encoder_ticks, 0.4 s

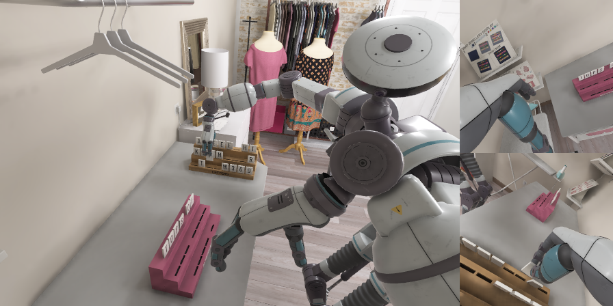R joints 114 76 -109 79 125 -66 -89, 632 -595 147, -1 -13 -99, 18 97 -13, 1, tips 22 48 154, 29 70 155, 5 68 155. L joints 33 79 30 140 84 -98 44, 459 380 495, -1 -1 -100, -100 1 1, 119, tips 21 14 152, 30 -130 154, 6 -130 154. Torso joints 460. Base. Camera 529 699 894, -1 -87 -50, -100 -2 5
3349,2910,804,2948,3473,1299,1034,1,22,48,154,29,70,155,5,68,155,2421,2941,2387,3646,3006,937,2552,119,21,14,152,30,-130,154,6,-130,154,460,0,0,2048

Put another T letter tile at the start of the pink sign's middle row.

3408,2902,845,3080,3399,1235,1106,0,23,63,148,29,61,152,6,62,152,2421,2942,2386,3646,3005,938,2552,119,21,13,152,30,-130,154,6,-130,154,461,0,0,2048
